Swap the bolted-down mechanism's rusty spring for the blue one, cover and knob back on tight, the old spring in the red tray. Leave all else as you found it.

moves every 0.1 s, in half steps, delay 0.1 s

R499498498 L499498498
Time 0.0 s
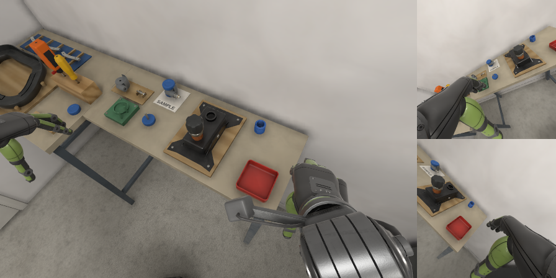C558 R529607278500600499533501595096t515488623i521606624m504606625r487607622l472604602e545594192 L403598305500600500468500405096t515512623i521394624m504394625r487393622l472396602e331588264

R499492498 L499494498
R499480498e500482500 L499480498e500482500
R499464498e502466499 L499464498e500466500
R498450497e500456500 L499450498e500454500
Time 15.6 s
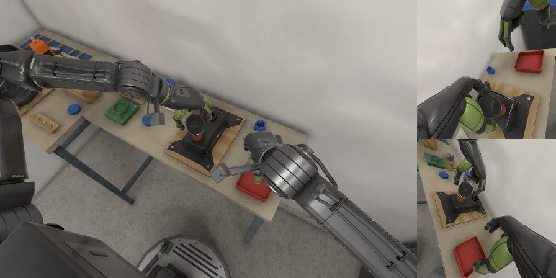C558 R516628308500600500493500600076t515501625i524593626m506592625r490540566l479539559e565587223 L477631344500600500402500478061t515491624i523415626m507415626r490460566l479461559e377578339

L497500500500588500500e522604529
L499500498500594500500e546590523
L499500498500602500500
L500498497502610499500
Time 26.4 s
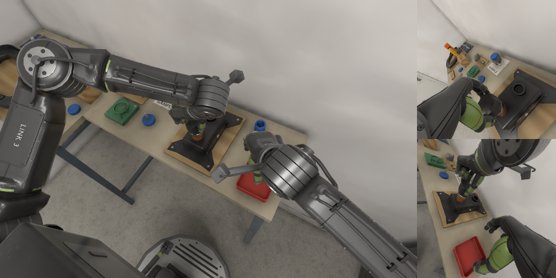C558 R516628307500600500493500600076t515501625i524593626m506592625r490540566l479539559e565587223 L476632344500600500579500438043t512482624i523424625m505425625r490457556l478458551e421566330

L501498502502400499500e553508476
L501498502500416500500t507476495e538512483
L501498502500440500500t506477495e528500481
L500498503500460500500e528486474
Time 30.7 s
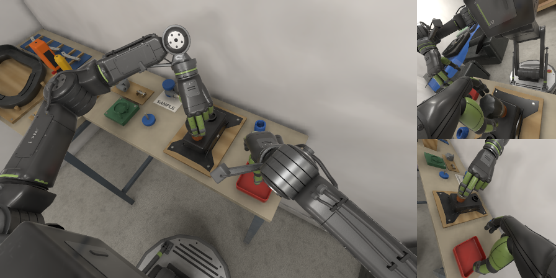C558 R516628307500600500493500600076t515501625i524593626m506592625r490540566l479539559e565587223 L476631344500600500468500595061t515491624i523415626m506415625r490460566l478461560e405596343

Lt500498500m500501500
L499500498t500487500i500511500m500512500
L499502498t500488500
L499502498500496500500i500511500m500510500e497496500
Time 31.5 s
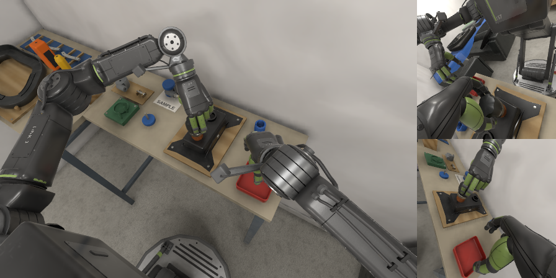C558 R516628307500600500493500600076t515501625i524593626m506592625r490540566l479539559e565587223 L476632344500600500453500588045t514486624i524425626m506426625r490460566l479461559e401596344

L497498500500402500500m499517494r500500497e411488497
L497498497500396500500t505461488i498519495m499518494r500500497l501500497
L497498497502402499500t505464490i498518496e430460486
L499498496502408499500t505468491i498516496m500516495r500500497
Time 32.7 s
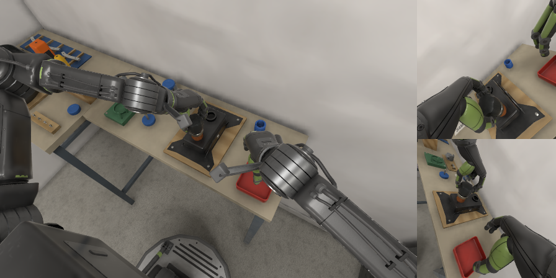C558 R516628308500600500493500600076t515501625i524593626m506592625r490540566l479539559e565587223 L476631345501600500442500418044t514484624i524425625m506425625r490459557l479460551e385574338

L502500496501386502500t506469493r500498499l500499500
L502500496501386502500i498515497l500499499e612480478
L503498497500386503500t505470493
L503500497500384503500t505471493e602486465
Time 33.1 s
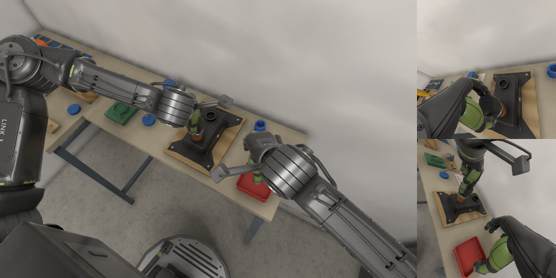C558 R516628307500600500493500600076t515501625i524593626m506592625r490540566l479539559e565587223 L476631345501600500532500405044t514484624i524425625m506425625r490457556l478458551e411567334

L502500499500384503500t506472493i498514497m500514496
L502498499501384502500t506473494e582500467
L503498500501386502500e572508470
L503498500501396502500t505474494m500513496e559508473
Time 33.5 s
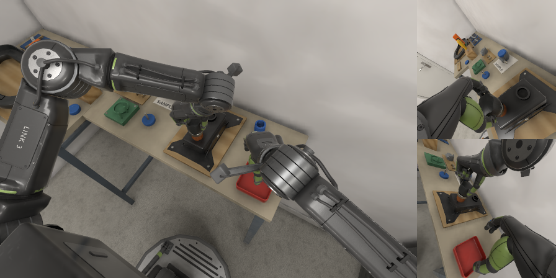C558 R516628307500600500493500600076t515501625i524593626m506592625r490540566l479539559e565587223 L476631344500600500588500453044t514484624i523425625m506425625r490457556l478458551e424566329

L503498500500414500500i499514497e541512483
L501498502500436500500e530502482
L501500502500456500500e526488472
L501498502502476499500e519486476
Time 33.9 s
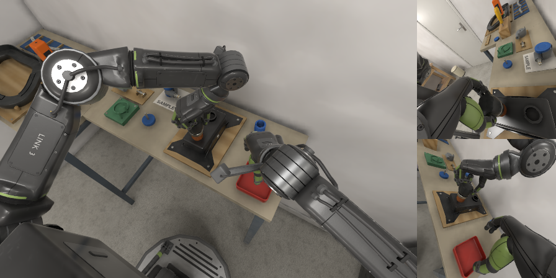C558 R516628307500600500493500600076t515501625i524593626m506592625r490540566l479539559e565587223 L476631344500600500600500508044t514483624i524424625m506425625r490457556l478458551e433567324

L501498502502490499500
L500498503i498516497m500515496
hold
Lt504477495i498514497m500514496
L500496503t502489499i499506499m500506499
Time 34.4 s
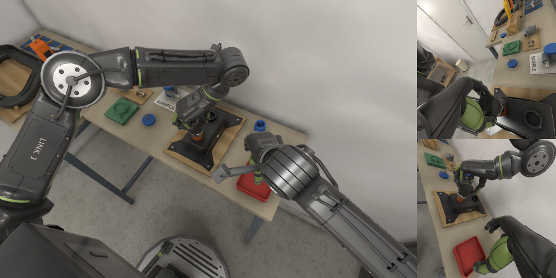C558 R516628307500600500493500600076t515501625i524593626m506592625r490540566l479539559e565587223 L476631344500600501599500515044t515483624i523424625m506424625r490457556l478458551e435565322

L500494503t500501500i500499500m500499500
L500494503499502498500t500503500i500497500m500497500
L498494501499506498500t500504500i500496500m500496500
L499496498500522500500t501509500i500492500m500492500r500501502l500501501e494500505
L499496498500544500500t501507500m500492499r500500504l501502505
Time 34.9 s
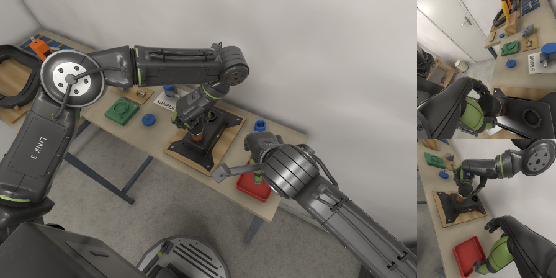C558 R516628308500600500493500600076t515501625i524593626m506592625r490540566l479539559e565587223 L477631345500600500599500512051t514486624i523420625m506420626r490457556l478458551e435565322

L496498498500572500500t500504500i500496500m500495500r500501504l500502504
L496496498500598500500m500499500r500502506l501501506
L496496498500612500500i500501500m500501500r500501504
L496498498500614500500l501501504
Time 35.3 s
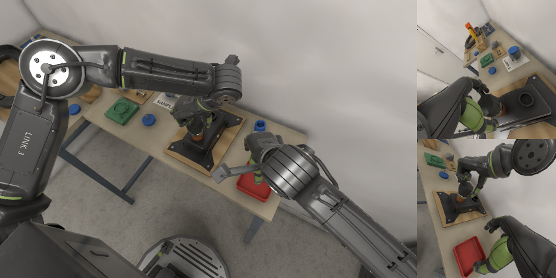C558 R516628307500600500493500600076t515501625i524593626m506592625r490540566l479539559e565587223 L477631345500600500588500453063t515492624i523414625m506414625r490459562l478460556e430561322

L496500498498614501500r500500502l500500502e422496532
L497498500500616500500r500500502
L497498500500616500500l500500501
L497498497500614500500r500501501
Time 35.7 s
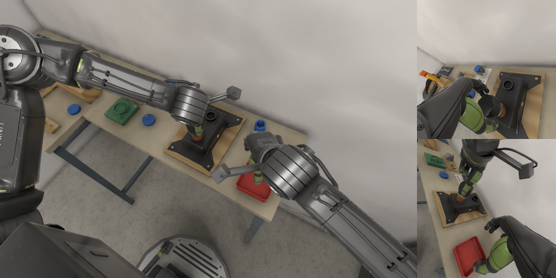C558 R516628307500600500493500600076t515501625i524593626m506592625r490540566l479539559e565587223 L477631345500600500522500403062t515492624i523415625m506415625r490459565l478461559e413558328

L497498497499616498500t500499500r500501501e390526528
L497498497499616498500
L497498500500606500500e406542520
L496500501500594500500
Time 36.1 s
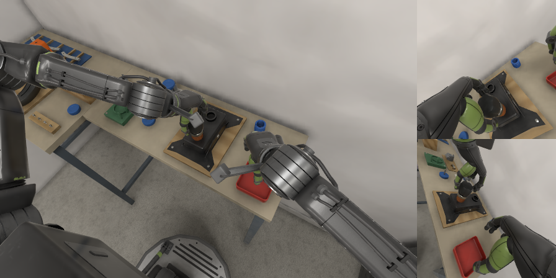C558 R516628307500600500493500600076t515501625i524593626m506592625r490540566l479539559e565587223 L477631344500600500441500419061t515491624i523415625m506415625r490460566l479461560e390563334

L498498501499586498500
L500498500499582498500
L500498500500580497500
L500498500502578499500e494572524
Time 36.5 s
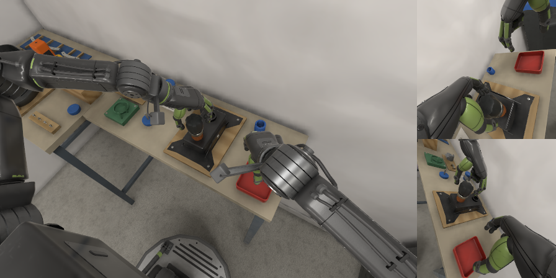C558 R516628307500600500493500600076t515501625i524593626m506592625r490540566l479539559e565587223 L477631344500600500403500478061t515491624i523415625m506415625r490460566l479461560e378576338

L499498498500584500500e513600531
L497500500500590500500
L497502500500598500500
L500498497502608499500
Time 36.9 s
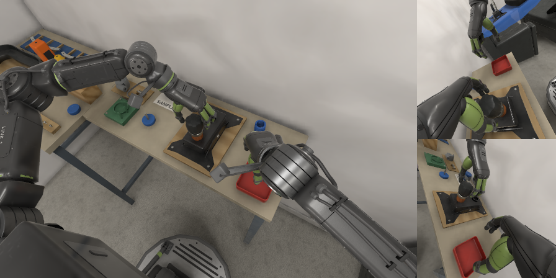C558 R516628308500600500493500600076t515501625i524593626m506592625r490540566l479539559e565587223 L476631345500600500406500533061t515491624i523415625m506415625r490460566l479461560e380590342

L500498497502606499500
L500498497500592500500
L500498497500570500500
L497498497500548500500
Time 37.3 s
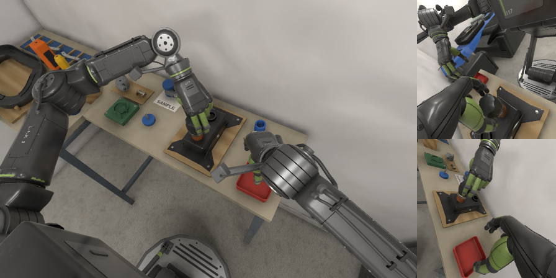C558 R516628307500600500493500600076t515501625i524593626m506592625r490540566l479539559e565587223 L477631344500600499452501587061t515491624i523415625m506415625r490460566l479461560e398596344

L496498498503528500500
L497498500503512500500
hold
hold
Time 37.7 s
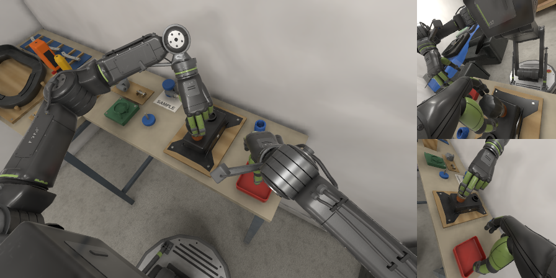C558 R516628307500600500493500600076t515501625i524593626m506592625r490540566l479539559e565587223 L476631344500600500468500595061t515491624i523415625m506415625r490460566l479461560e405596343

L499502498t500494500i500506500m500506500
L499504498500498500500t500488500i500512500m500512500
L499502498500492500500m500512500
L497498500500482500500t500496500i500501500m500501500e483494502
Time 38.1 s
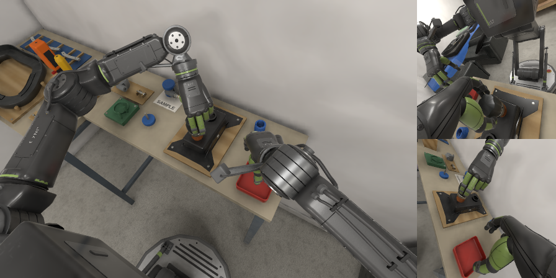C558 R516628307500600500493500600076t515501625i524593626m506592625r490540566l479539559e565587223 L476632344500600500467500594048t515485624i523422626m506422625r490460566l479461560e405597343

L497498497500460500500t501484498i499504499m500503499r500500498l500500498
L497498497500438500500t504470493i499511498m500509497r500500497l501500497
L497498497500416500500t505463489i499516497m500514495e418492499
L497496497500398500500r500500497l501499497
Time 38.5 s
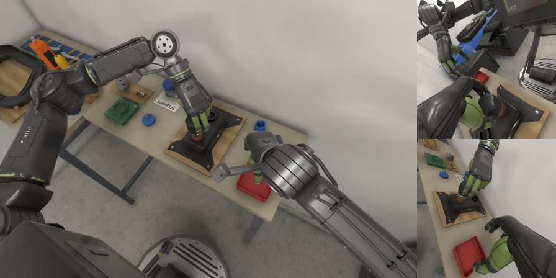C558 R516628308500600500493500600076t515501625i524593626m506592625r490540566l479539559e565587223 L476632345500600501436499577044t513482624i524423625m506424625r490460564l479461557e396596344

L498496494499396498500t506462487i498521495m500518494r500500497
L500496494499404498500t507464489m499518495l500500498e439462487
L500496494500410500500t507467490i498519496m499517495r500500497l500500498
L500496494502412499500t508470492i498517497m499515496l500500498
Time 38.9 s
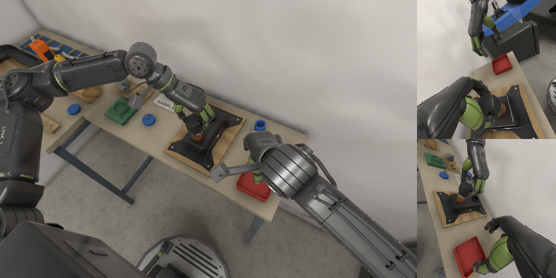C558 R516628308500600500493500600076t515501625i524593626m506592625r490540566l479539559e565587223 L476632345499600500401499515042t511482624i524424625m506425625r490460561l479460555e380591342

L500496494502414499500t507475494i498513498m500511497r500499497l500499498e494452487
L500496494500414500500t507478495i498511498m500509498l500499498
L502498493500412500500t507481496i498510498e532448491
L503498495500410500500t506482497m500508498r499499499
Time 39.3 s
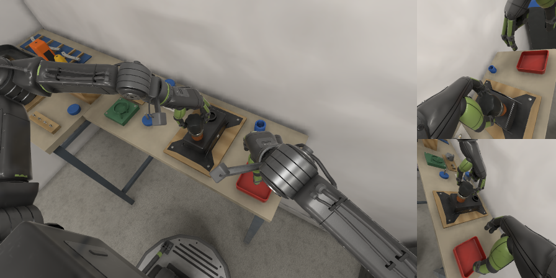C558 R516628308500600500493500600076t515501625i524593626m506592625r490540566l479539559e565587223 L476632345500600500412500452043t512482624i524423625m506424625r490459558l479459552e378581339

L503498495501402502500t506481496i499511498m500509498r499499499l500499499e572452491
L503498495501394502500t506476495i499514498m500511497
L502498496501388502500t507472494i499515498m500512497r500499499e605462484
L503498497501386502500t507470492i498516497m500513496r500498499
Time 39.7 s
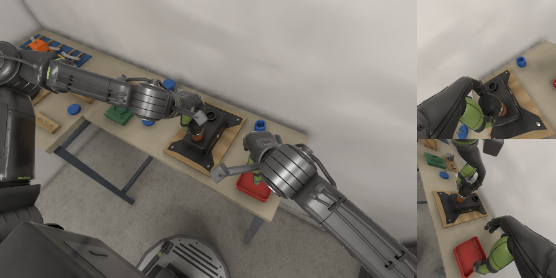C558 R516628307500600500493500600076t515501625i524593626m506592625r490540566l479539559e565587223 L476631345500600499478499402043t513482624i524424625m506425625r490458556l478458551e397569337

L504498499501386502500e611484479
L504498499501384502500e604486471
L504498499501384502500t507471493i499515497m500512497e598486464
L503496500501384502500
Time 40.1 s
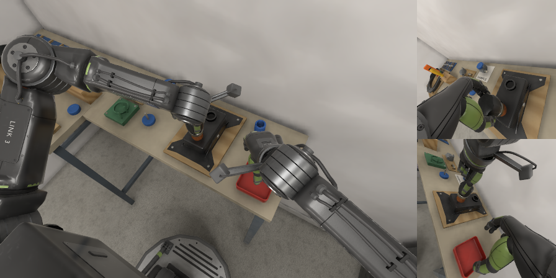C558 R516628307500600500493500600076t515501625i524593626m506592625r490540566l479539559e565587223 L476631344500600499549499413043t512482624i523424625m506425625r490457556l478458551e413566333

L503496500503384500500e575506470
L501498502503390500500t507474494i499514498m500511497e566500467
L501496502502402499500t507475494i499513497e550506476
L501496502500420500500t507476495m500510497e534514487
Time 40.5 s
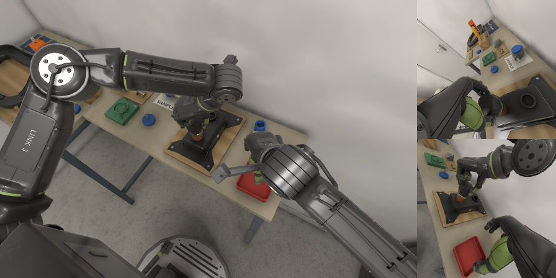C558 R516628307500600500493500600076t515501625i524593626m506592625r490540566l479539559e565587223 L476631344500600500597500477043t512482624i524423626m506425625r490457556l478458551e429566326

L500498503500442500500t507478495e528500481
L500498503502462499500t507477495i498514498e525484474
L500496503502482499500t507476495m500511497
Lt507474493i498516497m500513496
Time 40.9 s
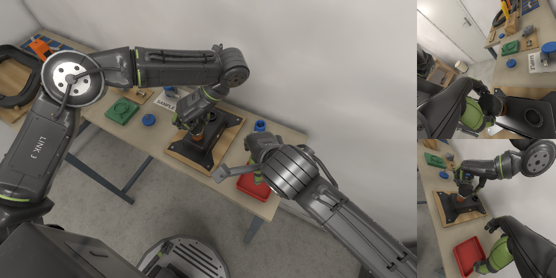C558 R516628307500600500493500600076t515501625i524593626m506592625r490540566l479539559e565587223 L477631344500600500599500514043t513482624i524423625m506424625r490457556l478458551e435566322

Lt506473493i498517497
hold
Lt504481496i499512498m500510498
L500494503t501494500i500504500m500503500
L498492501t500501500i500499500m500499500
L498494501502502499500t500504500i500497500m500497500
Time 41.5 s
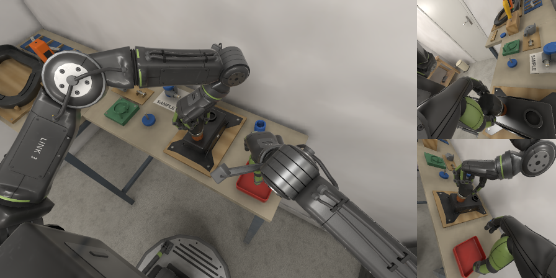C558 R516628307500600500493500600076t515501625i524593626m506592625r490540566l479539559e565587223 L477631344500600500599500515045t513482624i523421626m505423626r490457556l478458551e435566322

L498494501502510499500t501506500i500495500m500495500
L497496500500530500500t502510500i500491500m501491500r500500503l500500503e491498505
L497498497500554500500t501507500i501494500m501491499r500502506l500501503
L497498497500584500500i501499500m501496500r500504505l501502506
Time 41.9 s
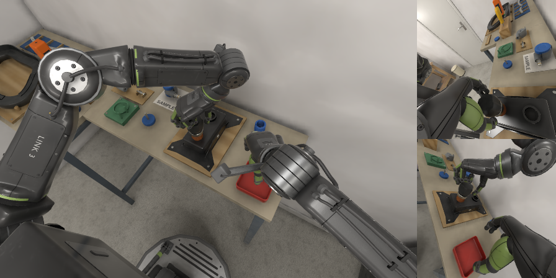C558 R516628307500600500493500600076t515501625i524593626m506592625r490540566l479539559e565587223 L477631344500600500600500500059t514490624i523414626m505416626r490457557l478458552e434565322

L496496498500606500500m501500500r500502505l501501503
L496496498500612500500m500502500r500499503l500500503
L496498498500616500500t501499500m500502500r500499503l500500502e429480521
L497498500500614500500r500500502e416498535
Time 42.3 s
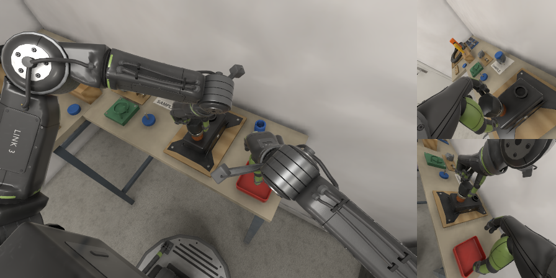C558 R516628307500600500493500600076t515501625i524593626m506592625r490540566l479539559e565587223 L477630344500600500571500430062t514492624i524415626m506414625r490459563l478460557e425558323

L497500500500616500500
L497500500500614500500r500501501l500500501
L496498498500614500500r500501501e394516527
L497496497499616498500l500501501
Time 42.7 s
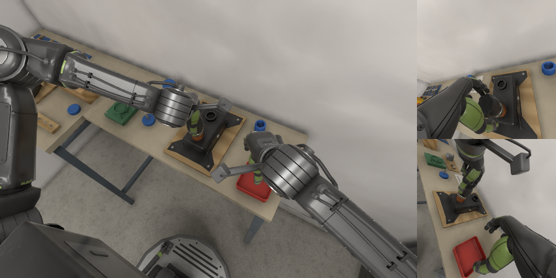C558 R516628307500600500493500600076t515501625i524593626m506592625r490540566l479539559e565587223 L477631344500600500492500400061t515491624i524415626m506415625r490460565l478460559e406559330

L496496498499612498500l501501501e396540523
L496498501500602500500
L498500501500590500500
L500500500499584498500
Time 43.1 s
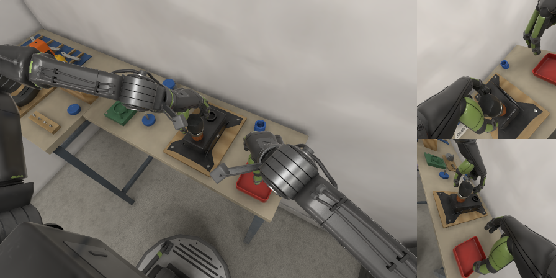C558 R516628307500600500493500600076t515501625i524593626m506592625r490540566l479539559e565587223 L476631344499600500418500442061t515491624i524415626m506415625r490460566l479461560e382568336

L498498501499580498500
L498496501500578497500e484560519
L500498500502576499500e500576524
L499500498500578500500
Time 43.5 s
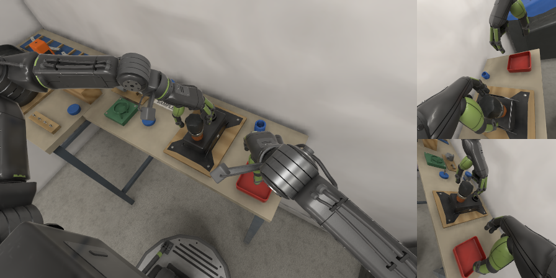C558 R516628307500600500493500600076t515501625i524593626m506592625r490540566l479539559e565587223 L477630344500600500401500490061t515491624i524415626m506415625r490460566l479461560e377577338

L499500498500568500500
L499498498502550499500
L497498497502532499500
L497498497500514500500
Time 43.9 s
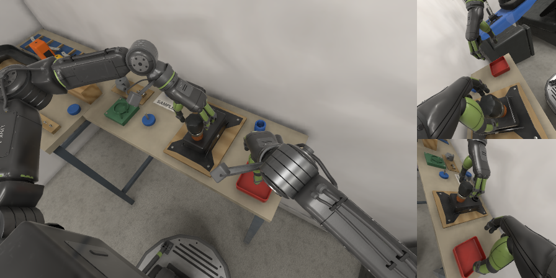C558 R516628308500600500493500600076t515501625i524593626m506592625r490540566l479539559e565587223 L476631344500600500406500533061t515491624i524415626m506415625r490460566l479461560e381588342

L499498498
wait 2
L499500498t500489500i500509500m500511500
L499502498t500488500i500510500m500512500
L499502498500492500500i500511500
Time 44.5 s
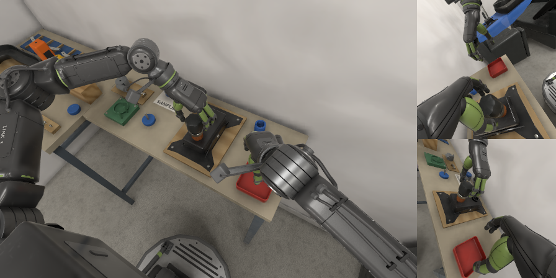C558 R516628307500600500493500600076t515501625i524593626m506592625r490540566l479539559e565587223 L476631344500600500407500536058t515489624i524417626m506417625r490460566l479461560e382589342

L500500497500482500500t500502500m500501500
L499500498500462500500t501487498i499506499m500506498r500499499l500500499
L499500498500442500500t503472494i498512497m500513496r500500497l500500497e477466488
L499498498501428502500t505460488i498517496m499518494l501500497
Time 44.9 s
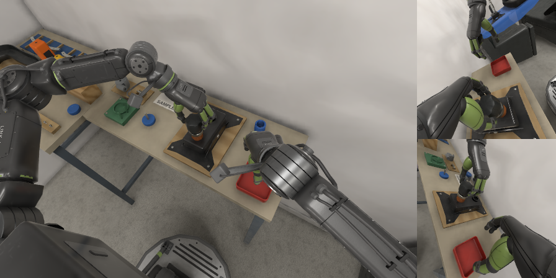C558 R516628307500600500493500600076t515501625i524593626m506592625r490540566l479539559e565587223 L476631344500600500402500522046t514486625i524425626m506424626r490460566l479461559e380588342

L497498497500422500500r500500497e493444482
L499498496500420500500t505463489i498519496m499519494r500500497l501499497
L500498497500418500500t505466490i497518495m500518494
L500498497500416500500t505469492i498517496m500516495r500500497e539448487
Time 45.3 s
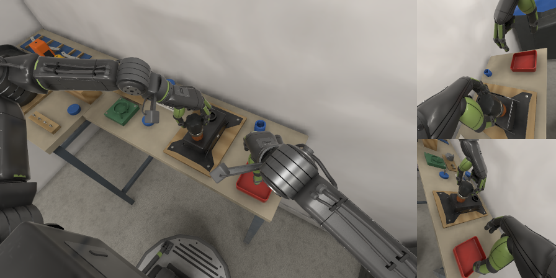C558 R516628307500600500493500600076t515501625i524593626m506592625r490540566l479539559e565587223 L476631344500600500406500467043t514483624i525425626m505425625r490460562l479461556e378576338

L499498496500410500500t504475494i498513497m500513496r500500497l500500498
L500500497500400503500t504478495i499512498m500512497l500500498e579450485
L500500497500392503500t503481496i498511498m500511497r500499497l500500498
L500498497501388502500t503481497l500499498e608464479
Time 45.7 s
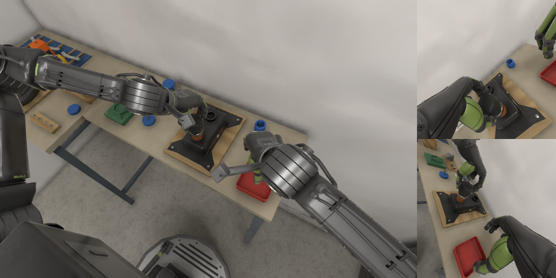C558 R516628308500600500493500600076t515501625i524593626m506592625r490540566l479539559e565587223 L476631345500600500447500415043t514484624i524425625m505425625r490460559l479460553e389566335

L500498497500386500500t503479496
L500500497500384500500t504476495i499512498m500512497r499499499e607490474
L499500496498384501500t504473494i499513497m500513496r499498499l500499499
L499498496500386503500t505472493i499514497
